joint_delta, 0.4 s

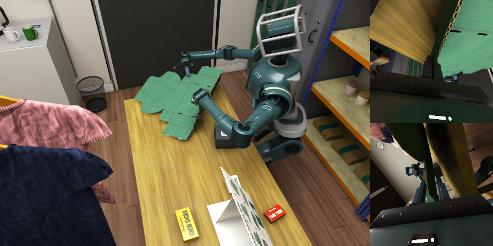R joints 60 39 -57 61 149 -90 12, 511 -150 878, -27 96 -10, -18 -15 -97, 27. L joints 113 64 -109 120 -54 59 -61, 379 143 903, -3 -60 -80, 96 -25 16, 2. Torso joints 250. Base. Camera 274 1269 1884, 13 -70 -70, -99 -17 -2

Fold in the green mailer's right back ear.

R482471545491460498515473 L498501500499502499497498 B500500500
